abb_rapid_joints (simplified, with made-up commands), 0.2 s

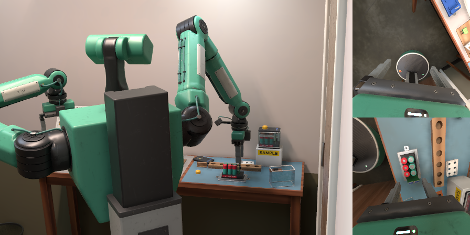R joints 139 18 128 122 52 29 31, 315 -576 98, 0 0 -100, 76 -65 0, 60. L joints 103 36 -82 117 -74 99 -97, 463 108 280, 0 0 -100, 0 -100 0, 110. Torso joints 529. Camera -1248 378 806, 88 -38 -28, -41 -91 -5
T_ROB_R: MoveAbsJ [138.8,17.6,127.7,122.2,52.5,28.9,30.8], v10, fine, tool0;
T_ROB_R: g_MoveTo 59.5;
T_ROB_L: MoveAbsJ [102.6,35.8,-81.9,117.0,-73.7,99.0,-96.7], v10, fine, tool0;
T_ROB_L: g_MoveTo 110.0;
Set_torso [529.1];

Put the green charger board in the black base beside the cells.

T_ROB_R: MoveAbsJ [138.4,20.0,129.3,121.8,52.6,26.4,30.4], v80, fine, tool0;
